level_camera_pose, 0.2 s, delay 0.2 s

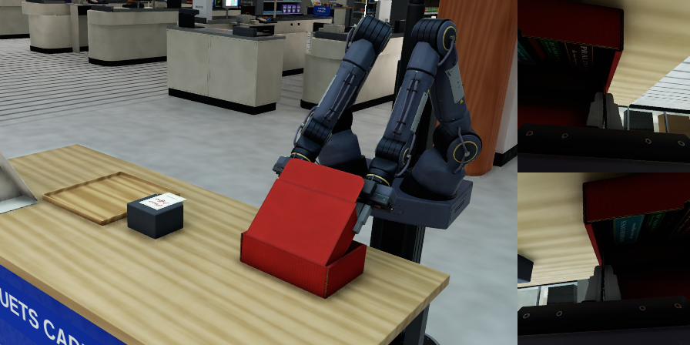R 82 565 1425, -44 72 -54, 75 -4 -66, 2. L 263 565 1275, -44 71 -55, 79 2 -61, 2. Base. Camera 702, 2 32 95, 100 -5 0
R521641606456572446575496434002 L566641569456571445579502439002 B500500500

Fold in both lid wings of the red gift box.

R522649608447555435576497435016 L567649571447555435578503438016
